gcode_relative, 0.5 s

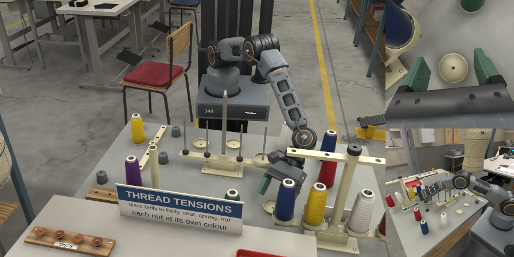R 684 185 830, 57 -42 -70, -59 -81 0, 76. Camera 1496 58 1566, -84 -11 -53, -12 99 -2

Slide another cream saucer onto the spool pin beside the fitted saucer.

G91 G1 X0.3 Y0.0 Z-10.2 A-0.1 B0.1 C0.2 S75.8
